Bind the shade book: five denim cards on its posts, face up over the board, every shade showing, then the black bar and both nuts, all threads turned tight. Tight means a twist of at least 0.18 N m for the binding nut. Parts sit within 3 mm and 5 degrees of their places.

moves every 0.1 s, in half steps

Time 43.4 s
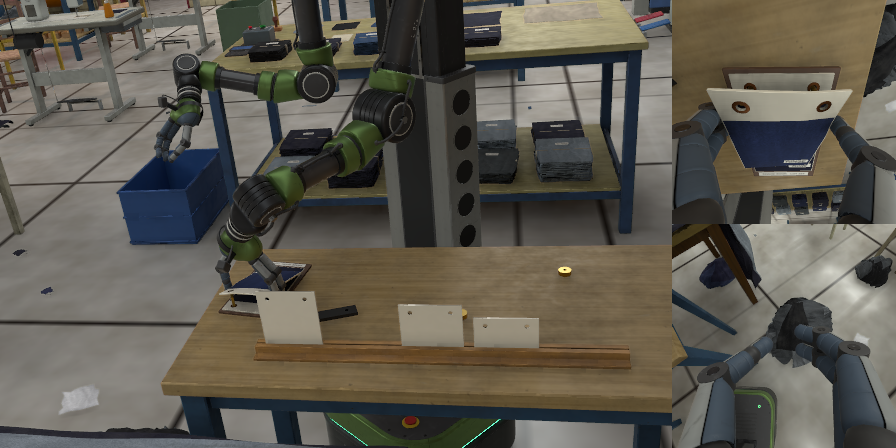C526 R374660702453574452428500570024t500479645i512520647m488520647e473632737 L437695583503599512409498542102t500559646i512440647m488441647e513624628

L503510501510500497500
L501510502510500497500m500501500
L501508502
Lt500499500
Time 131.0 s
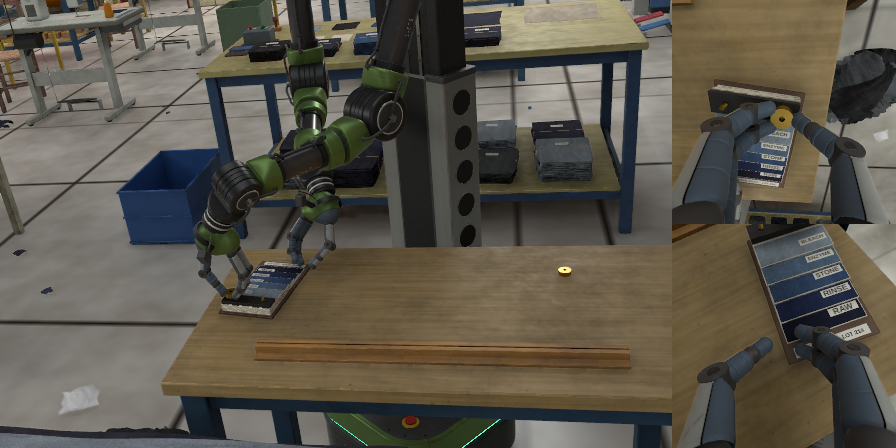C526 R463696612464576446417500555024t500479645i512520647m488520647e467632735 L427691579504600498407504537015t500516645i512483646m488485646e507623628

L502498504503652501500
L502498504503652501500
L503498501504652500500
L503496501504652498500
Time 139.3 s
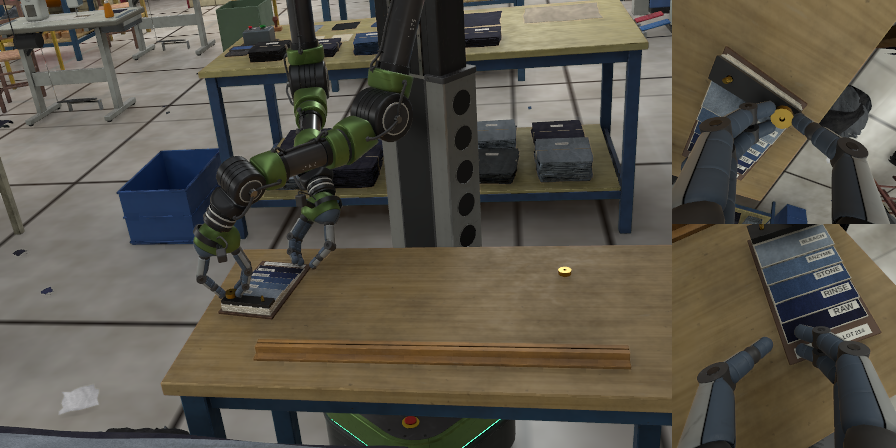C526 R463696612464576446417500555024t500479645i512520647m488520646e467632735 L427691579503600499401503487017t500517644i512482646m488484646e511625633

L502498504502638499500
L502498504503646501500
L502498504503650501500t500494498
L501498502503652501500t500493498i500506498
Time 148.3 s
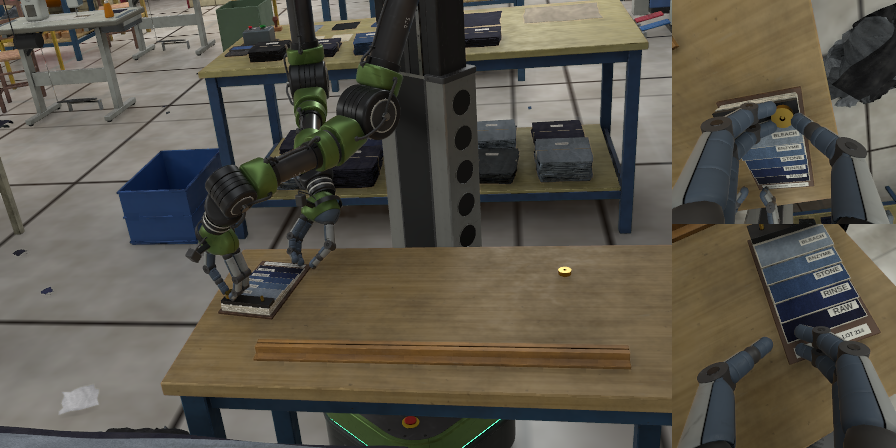C526 R463696612464576446417499555024t500479645i512520647m488520647e467632735 L427691580503600497425504566015t500516645i512483646m488485646e505621625

Rm500504501 L501498502503652501500
L501498502503652501500
Rm500504501 L501496502504652498500
L503496501504652498500
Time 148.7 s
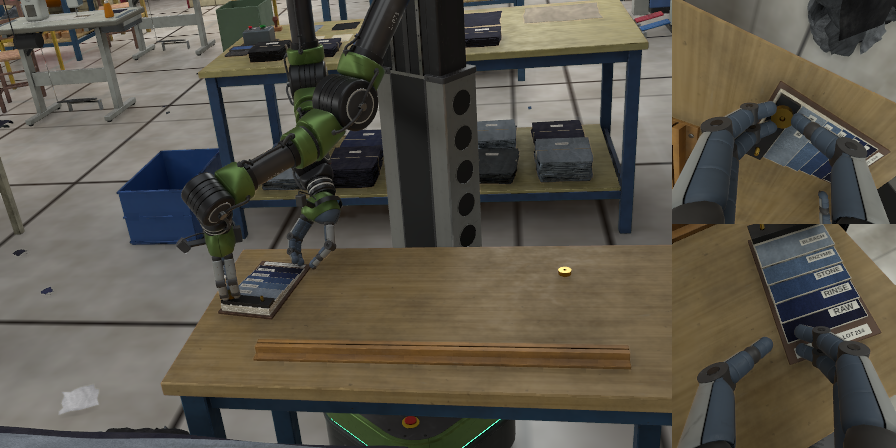C526 R463696612464576446417499555025t500479645i512520647m488520647e467632735 L427691580500600496497504600015t500516645i512483646m488485646e494612617

L503496501503650496500
L503496501501650497500
L503496501501652497500
L502496499501652497500
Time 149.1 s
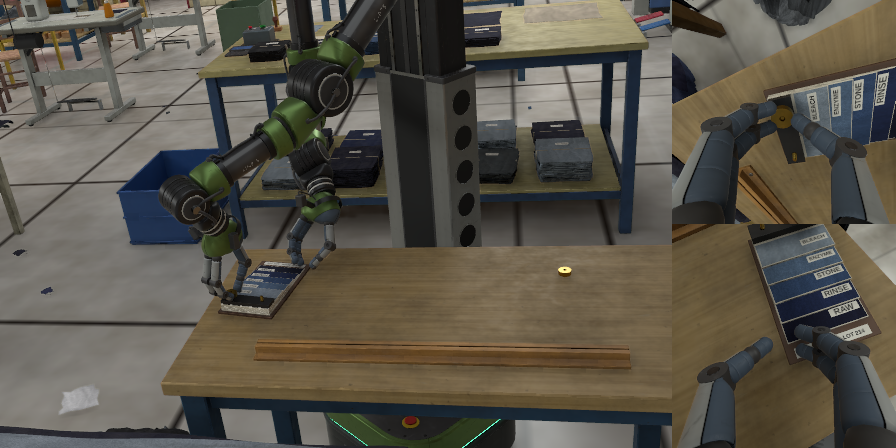C526 R463696612464576446417499555025t500479645i512520647m488520646e467632735 L427691579497600497562504578015t500516645i512483646m488485646e483602614

L502496499501652497500
L502496499498652496500
L502496499497652499500
L501496497497652499500
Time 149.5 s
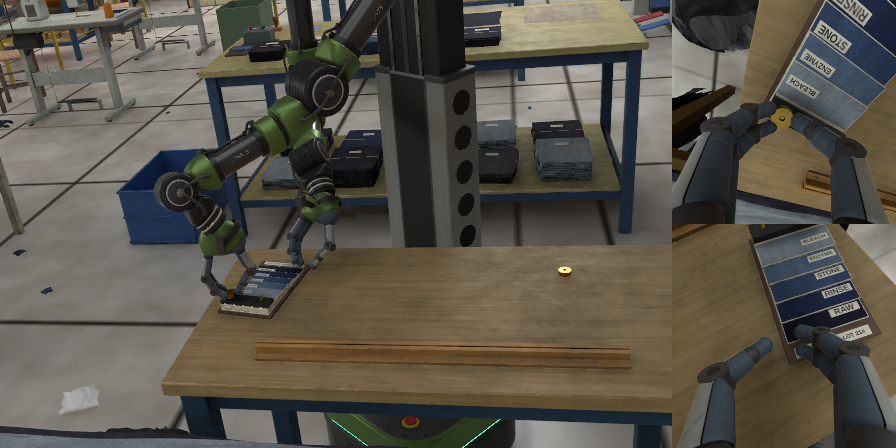C526 R463696612464576446417500555024t500479645i512520647m488520646e467632735 L427691579496600501600504499015t500516644i512483646m488485646e481603619

L501496497497652499500
L501498497496652497500
L501498497495654498500
L501498497496654500500
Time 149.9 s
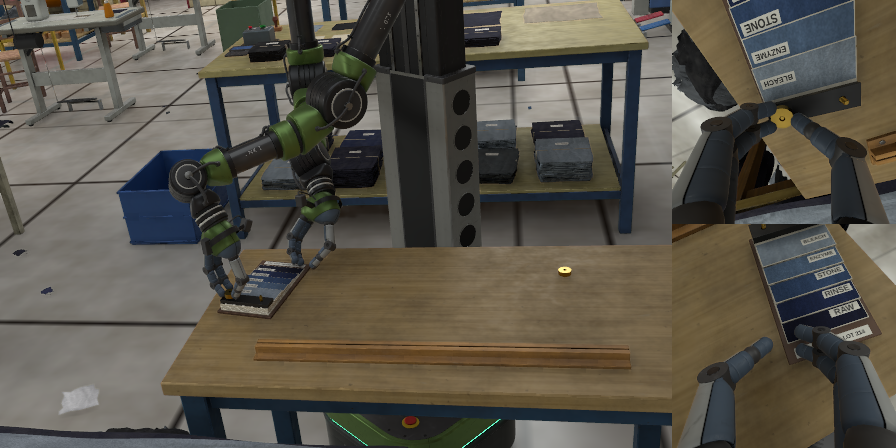C526 R463696612464576446417500555024t500479645i512520647m488520646e467632735 L427691579498600503568504427015t500516644i512483646m488485646e489613628

L501496497496654500500
Rm500504502 L499498498496654500500
L500498500496654500500
L500498500496652502500
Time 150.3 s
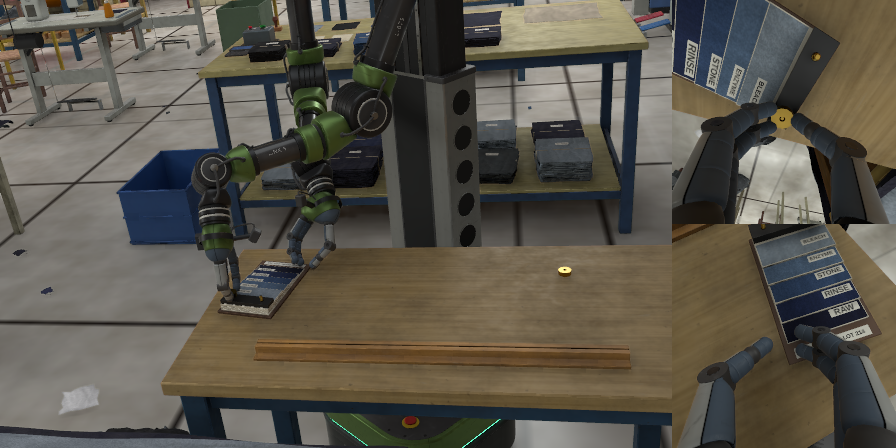C526 R463696612464576446417500555024t500479645i512520647m488520646e467632735 L427691579501600504493504400014t500516645i512484646m488485646e501622634

L500498500498648501500
L499498498497620504500
L499496498496576504500
L499496498496538504500
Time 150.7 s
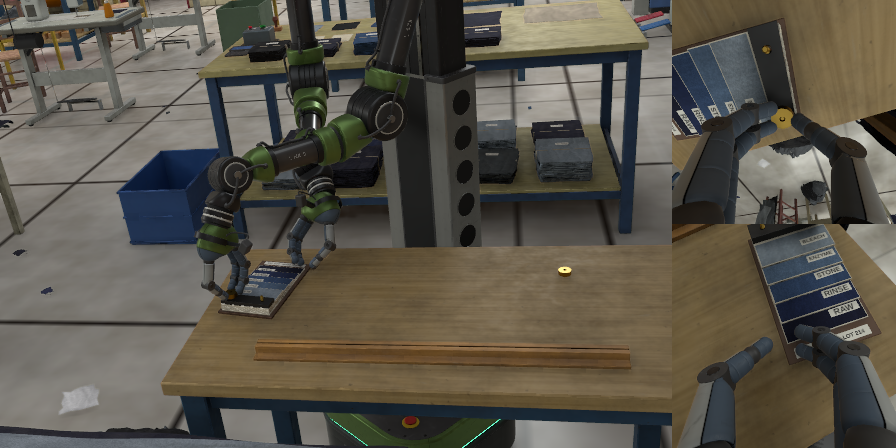C526 R463696612464576446417500555024t500479645i512520647m488520646e467632735 L427691579503600502438503422014t500516645i512484646m488486646e509625636

L500496500
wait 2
Lt500486495i500511496m500509497
Lt500493498i500506499m500504499
Lt500501500i500501500m500500499
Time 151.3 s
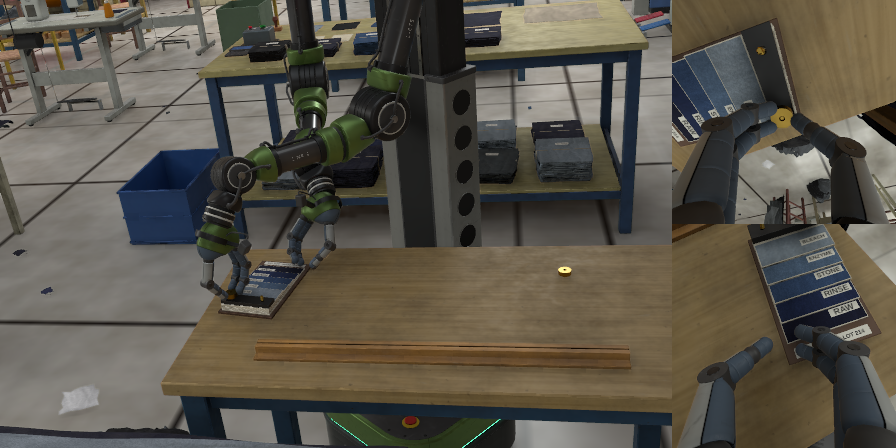C526 R463696612464576446417500555024t500479645i512520647m488520646e467632735 L426691579502600501435502424015t500516645i512483647m488485646e510626636

Rm500504503 L500498500500498500500t500502500i500499500m500499500
L500498500500490500500t500503499i500498499m500498499
L502498499500454500500t500504500i500497499m500497500
L503498501500414500500t500505500i500496500m500494500
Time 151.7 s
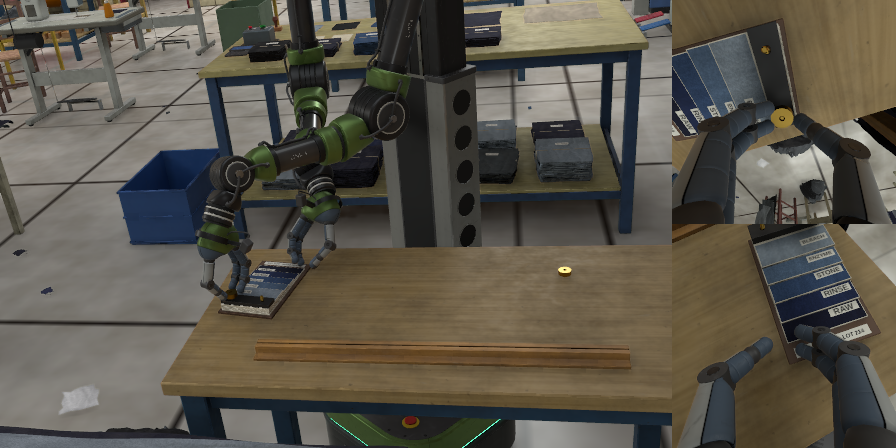C526 R463696612464576446417500555024t500479645i512520647m488520647e467632735 L427691579502600502444502417022t500520644i512481646m488482646e510625636

L503498501501378502500t500504501i500495500m500494500
Rm500505502 L502498499499360503500t500503501i500497501
L502498499498352501500m500498500
Rm500505501 L501496497496350500500
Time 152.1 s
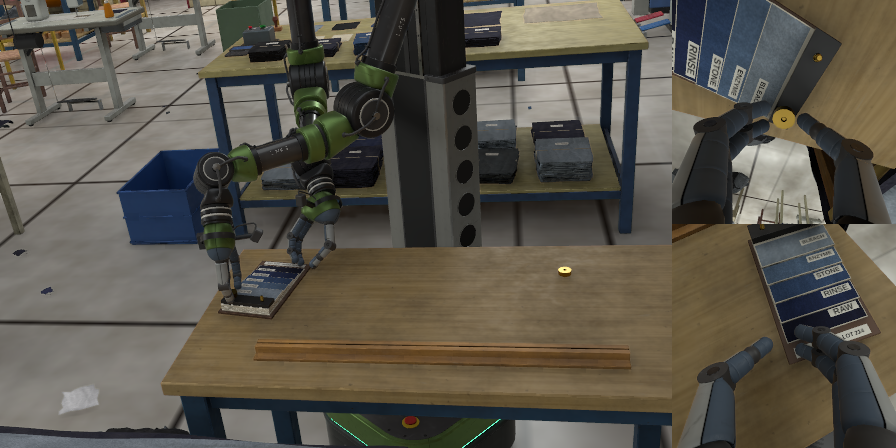C526 R463696612464576446417500555024t500479645i512520647m488520647e467632735 L427691579499600504514504401030t500524645i512477647m488477646e502622634

L502496499497350499500
L502496499497350499500
L503496501497350499500
L505496502497350499500
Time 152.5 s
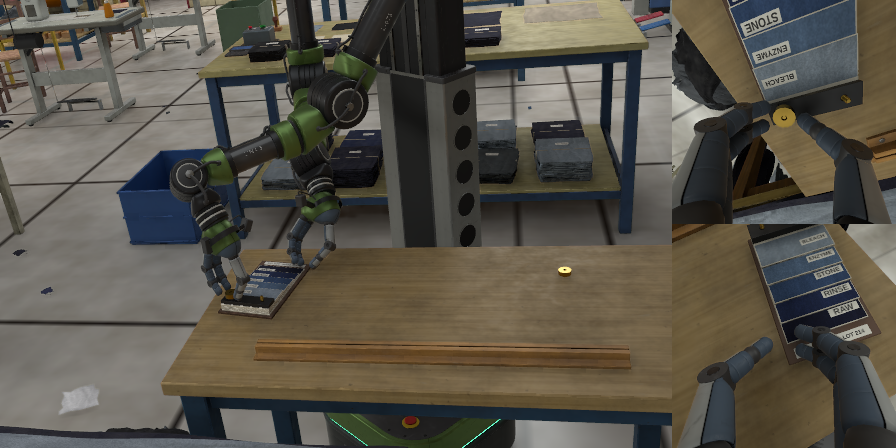C526 R463696612464576446417500555024t500479645i512520647m488520646e467632735 L427691579497600502581503441030t500524646i512477647m488477646e490614628

L505496502499350498500
L505496502499350498500
L504496503500350500500
L504496503500356500500
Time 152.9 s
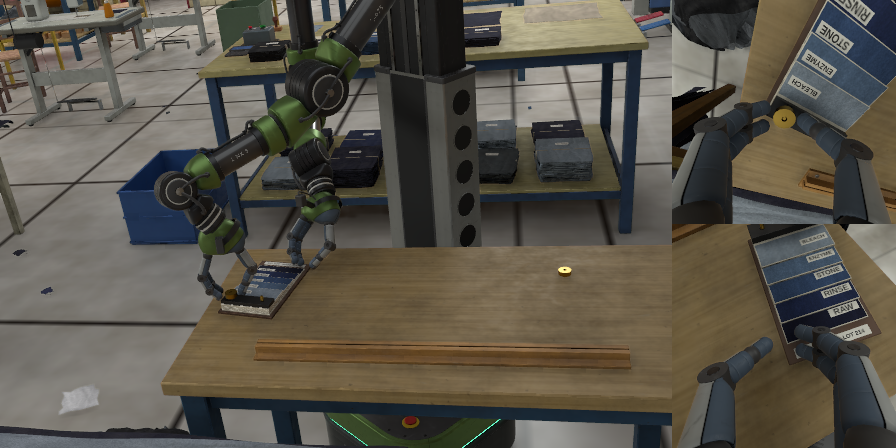C526 R463696612464576446417500555024t500479645i512520647m488520646e467632735 L427691579496600499598504518030t500524646i512477647m488477646e481604619

L505498502502390499500
L505498502502434499500
hold
hold
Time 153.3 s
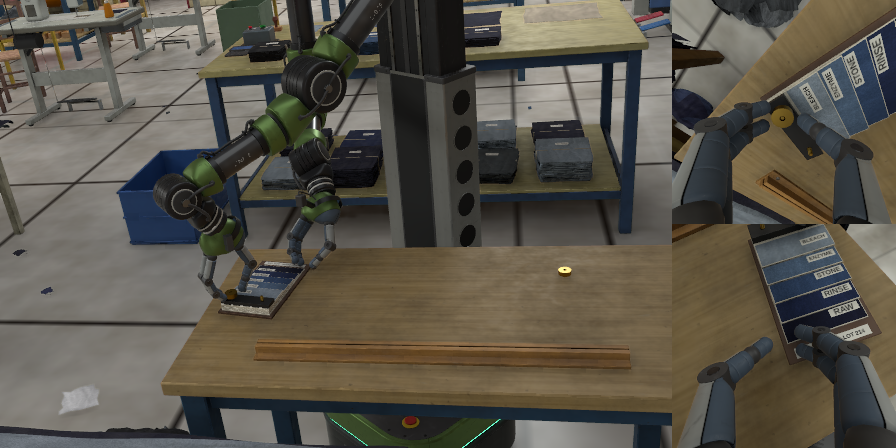C526 R463696612464576446417500555025t500479645i512520647m488520646e467632735 L427691580498600498585503553030t500524646i512477647m488477646e480600615

hold
Rm500505503
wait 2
Lt500495500i500506500m500504501
Rm500505502
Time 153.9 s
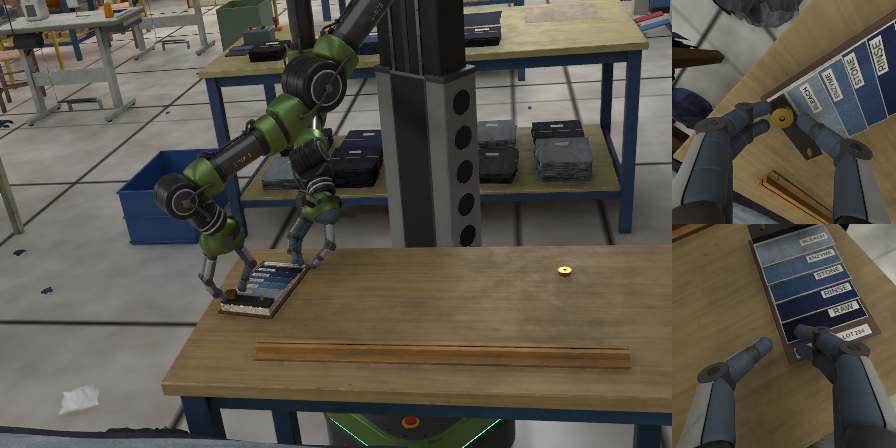C526 R463696612464576446417500555024t500479645i512520647m488520647e467632735 L427691580497600498584503554026t500522646i512479647m488478647e480600615

Lt500495500i500506500m500505500
Lt500495500i500506500m500506500
Lt500498499i500502499m500502499
Lt500493497i500506498m500505498
Lt500489495i500509496m500509496
Lt500486494i500511496m500511496
L501498502500502500500i500511496
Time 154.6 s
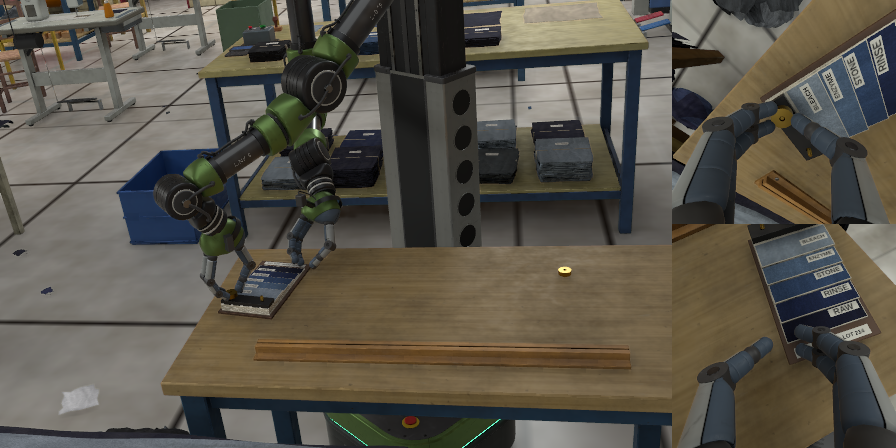C526 R463696612464576446417500555024t500479645i512520647m488520647e467632735 L427691580498600498584503554015t500516644i512484646m488484646e480600615

L501498502500506500500
L503498501500526500500i500511496
L502498499500562500500t500487495m500510497
L502498499500596500500i500512496
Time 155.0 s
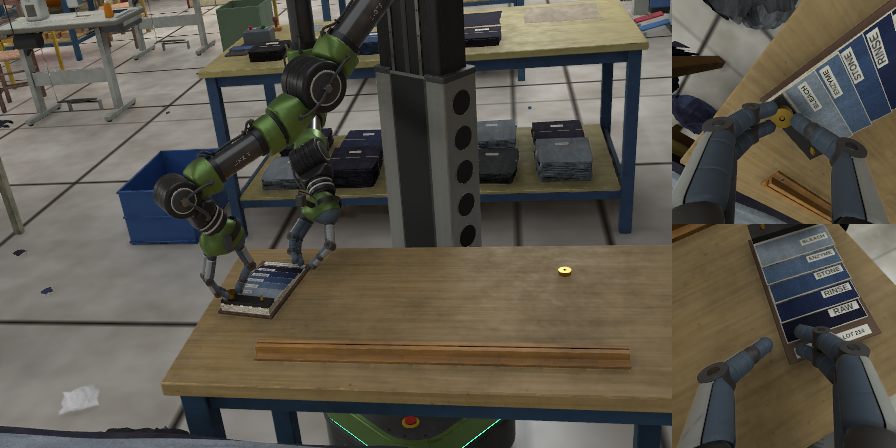C526 R463696612464576446417500555024t500479645i512520647m488520647e467632735 L427691580497600499590503544015t500516644i512485646m488484646e480600616

Rm500505501 L502498499499618498500
L502498499499628498500
L501498497499632498500
L502498499499616498500
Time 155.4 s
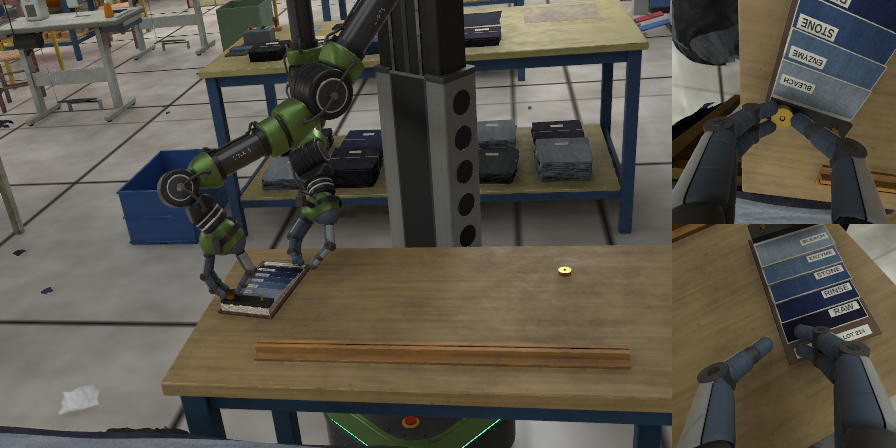C526 R463696612464576446417500555025t500479645i512520647m488520646e467632735 L427691579497600501598503480014t500516644i512485646m488485646e483607622

L502498499499578498500
hold
Rm500505502 L501500502499516498500
L501500502
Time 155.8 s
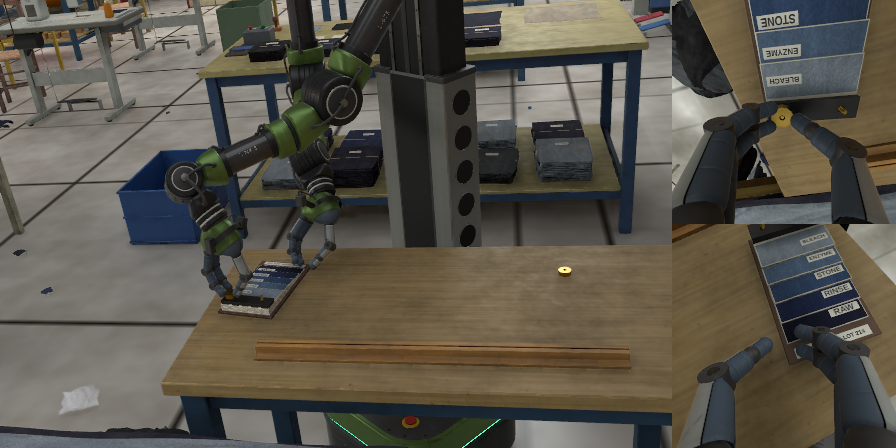C526 R463696612464576446417500555025t500479645i512520647m488520646e467632735 L427691579498600501586503449014t500516644i512484647m488485646e487611626

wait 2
Lt500493497i500507497m500505498
Rm500504503 Lt500499500i500501500m500501500
L503500501500498500500t500501500i500499500m500499500
L503498501500494500500t500502500i500497500m500497500
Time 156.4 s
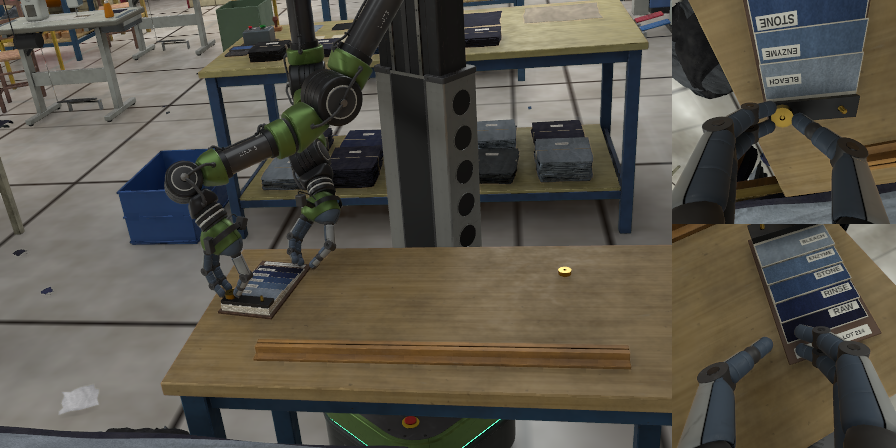C526 R463696612464576446417500555024t500479645i512520647m488520647e467632735 L427691579498600501586502449018t500518645i512483647m488483646e487611626

L503498501500472500500t500503500i500496500m500496500
Rm500505502 L503500501500452500500t500505500i500494500m500495500
L501498502498454501500t500506501m500495500
Lt500504501
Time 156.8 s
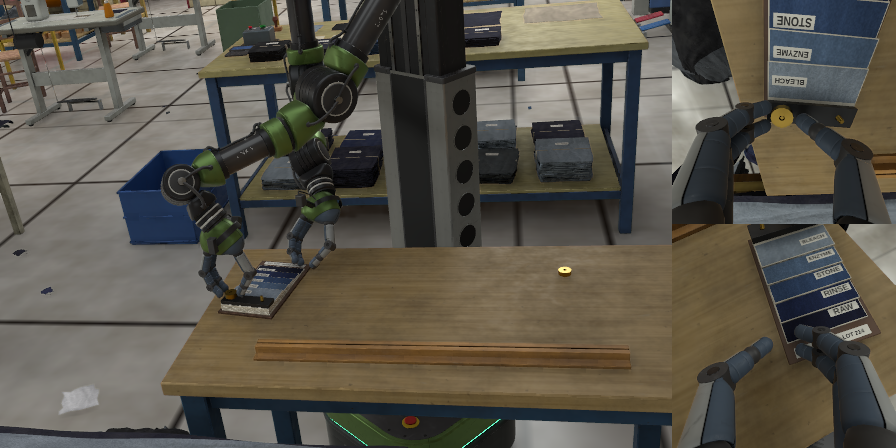C526 R463696612464576446417500555024t500479645i512520647m488520647e467632735 L427691579498600500595502468028t500523645i512478647m488478646e485609624

L501498502m500498500
hold
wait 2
Lt500497500i500503499m500503500
Lt500497499m500502500
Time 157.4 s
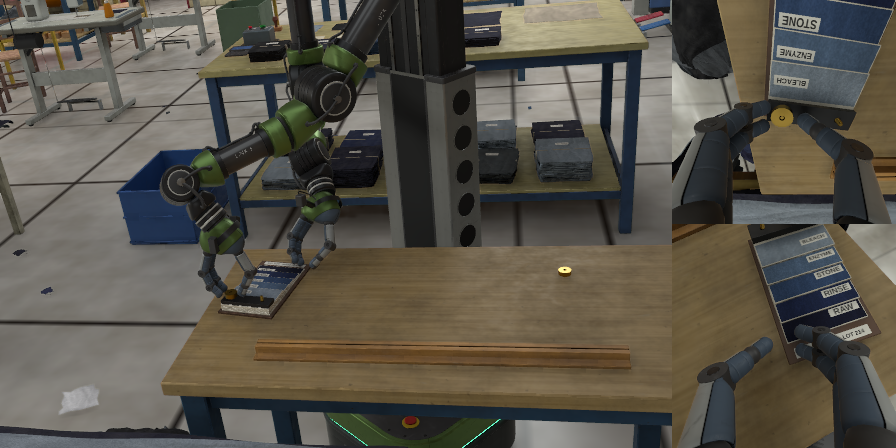C526 R463696612464576446417500555024t500479645i512520647m488520647e467632735 L427691579498600500596502471028t500523645i512478647m488478646e484608624

Lt500498500m500503500
Lt500498500i500502500m500501500
Lt500495499i500504499m500503499
L503504501t500499500i500501500m500501500
L503508501t500501500
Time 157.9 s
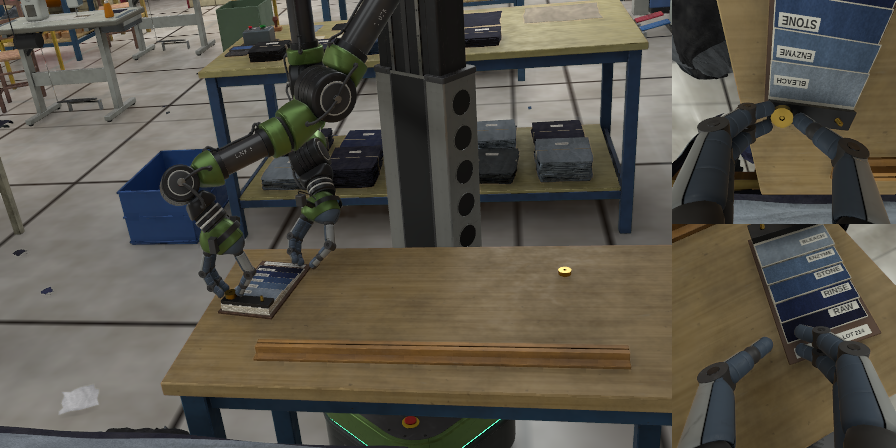C526 R463696612464576446417500555024t500479645i512520647m488520647e467632735 L427691579498600500596502470021t500519645i512481646m488480646e484608624

L501508502
hold
Rm500506501
hold
hold
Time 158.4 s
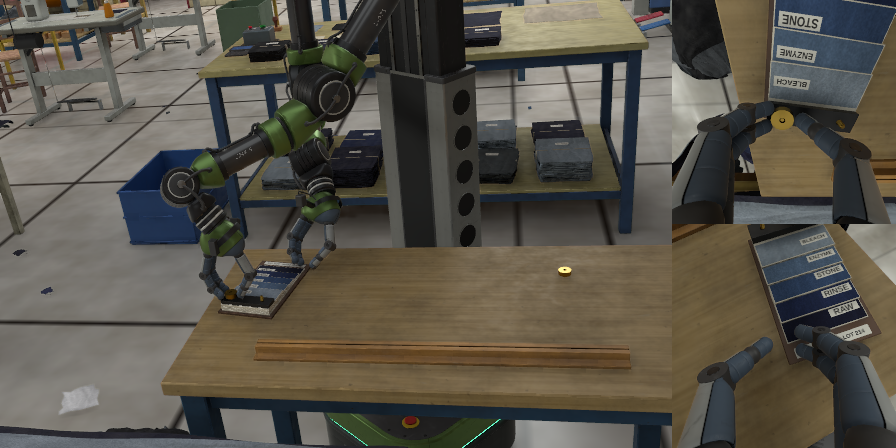C526 R463696612464576446417500555025t500479645i512520647m488520646e467632735 L427692579498600500596502470024t500521645i512481646m488480646e484608624

L502502499
Rm500505502 Lt500500501
hold
hold
Rm500505503 L501504502
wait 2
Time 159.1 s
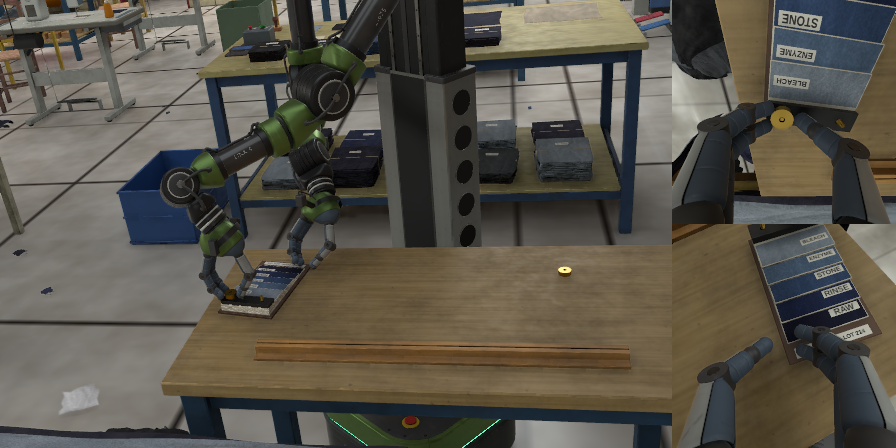C526 R463696612464576446417500555025t500479645i512520647m488520647e467632735 L427692579498600500596502471023t500521646i512481646m488480646e483607623

L503504501501500502500t500501500
Rm500505502
hold
hold
Lt500497500i500503500m500503500
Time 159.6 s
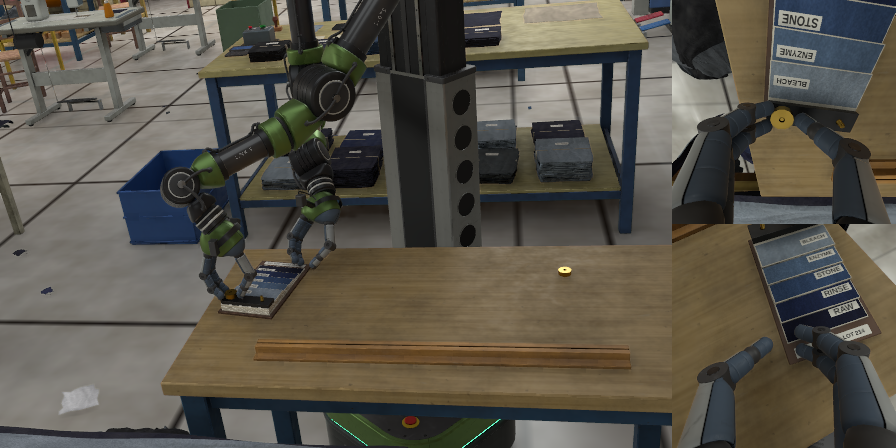C526 R463696612464576446417500555025t500479645i512520647m488520647e467632735 L427692579498600500596502471023t500521645i512481646m488480646e484608623

Lt500496500i500504500m500504500
Lm500504500
Lt500496500i500499500m500504500
Lt500496500m500499500
Lt500495498i500505498m500504498
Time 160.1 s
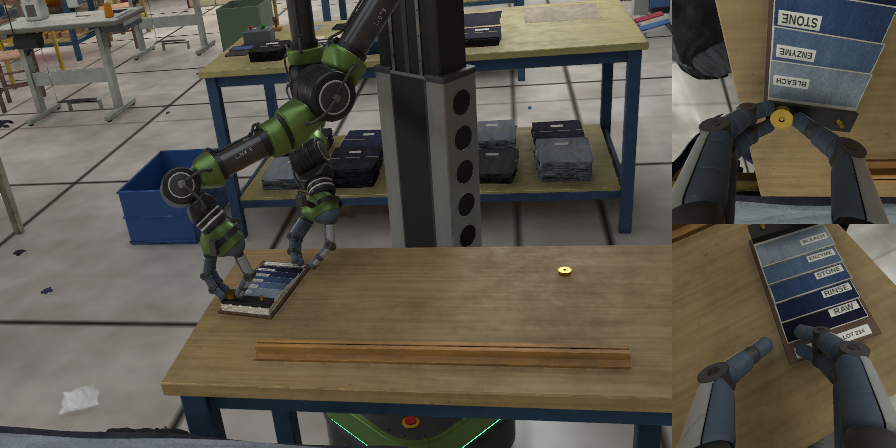C526 R463696612464576446417500555025t500479645i512520647m488520647e467632735 L427692579498600500596502471018t500517645i512481646m488482647e484608623

L501504502t500483492i500516494m500514494
Rm500504502 Lt500473484i500525489m500524489
Lt500471483i500526488m500526488
hold
Lm500524489
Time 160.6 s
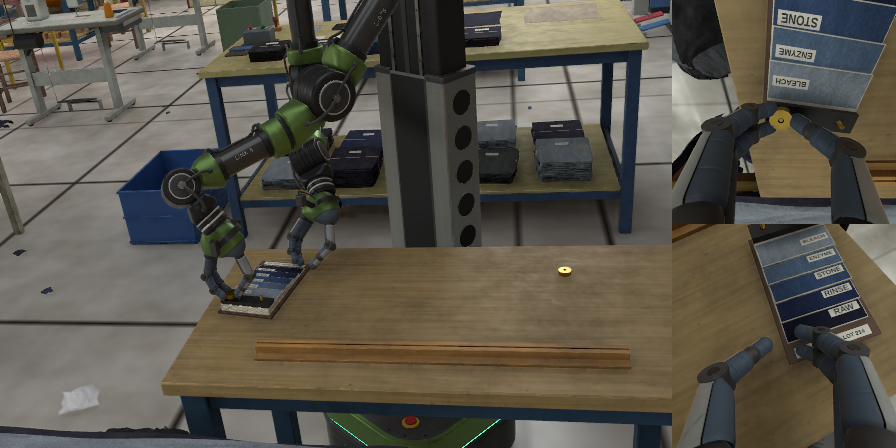C526 R463696612464576446417500555025t500479645i512520647m488520647e467632735 L428692579497600500596503471012t500514643i512484645m488485645e484608623

hold
hold
L500500500500532500500
L500500500500564500500
L498500501499590498500
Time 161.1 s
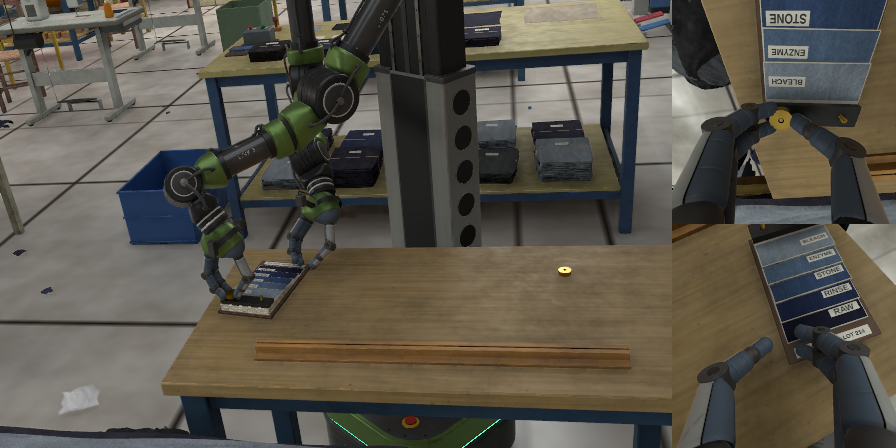C526 R463696612464576446417500555024t500479645i512520647m488520647e467632735 L427692579497600501589503454012t500514643i512484645m488485645e485610625

L498500501499602498500
L500500500499608498500
L500500500499610498500
L500500500499610498500
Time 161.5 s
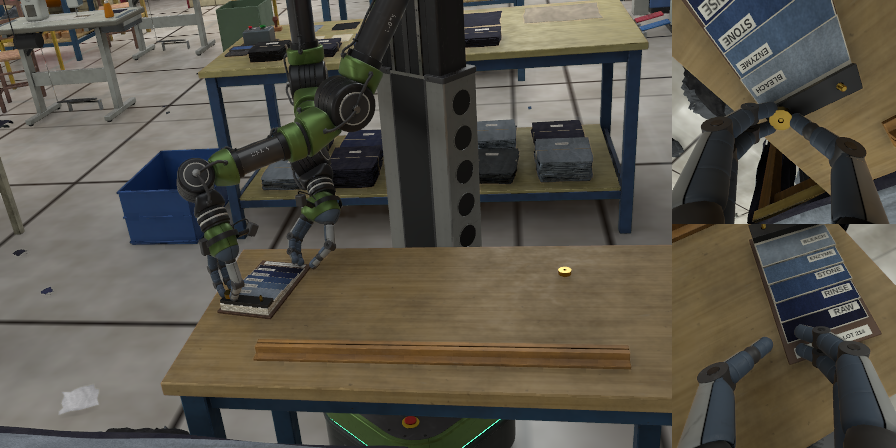C526 R463696612464576446417500555024t500479645i512520647m488520647e467632735 L427692579498600502551503414012t500514643i512484645m488485645e493616630

L500500500499608498500
L500502500499608498500
L502502499500604500500
L503500501498578501500
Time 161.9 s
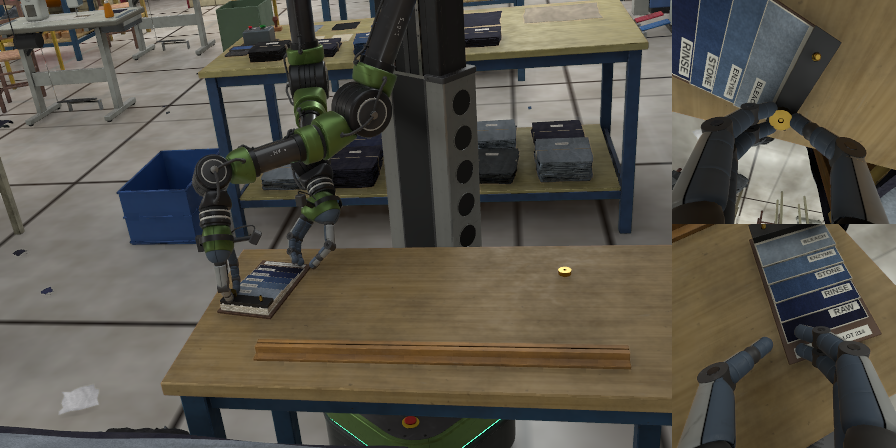C526 R463696612464576446417500555024t500479645i512520647m488520647e467632735 L426692579500600503497503400013t500514643i512484645m488485645e501622634

hold
hold
hold
L504500500500504500500
